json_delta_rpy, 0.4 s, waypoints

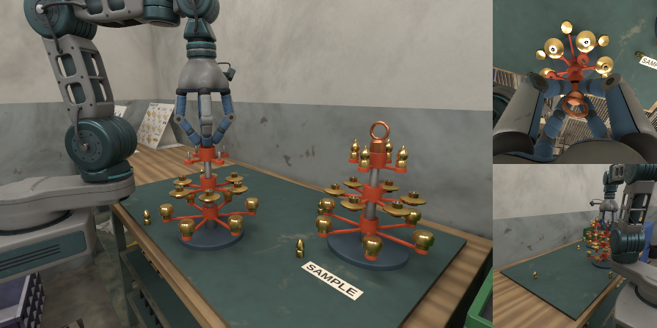R 382 -235 243, 0 0 -100, -45 -89 0, 19, tips 0 -19 156, 19 0 157, 0 20 157, -19 0 157. Base. Camera 87 -739 339, 61 75 -26, 78 -63 -1

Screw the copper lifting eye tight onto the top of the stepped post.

{"arm": {"position": {"x": -0.2, "y": -0.8, "z": 0.9}, "rotation": {"roll": -0.1, "pitch": -0.3, "yaw": -53.1}, "grip": 0.03, "thumb": {"thumb_x": 0.0, "thumb_y": 20.3, "thumb_z": -11.9}, "index": {"index_x": -32.9, "index_y": 0.0, "index_z": -22.1}, "middle": {"middle_x": 0.0, "middle_y": -33.2, "middle_z": -21.6}, "ring": {"ring_x": 33.1, "ring_y": 0.0, "ring_z": -22.2}}}
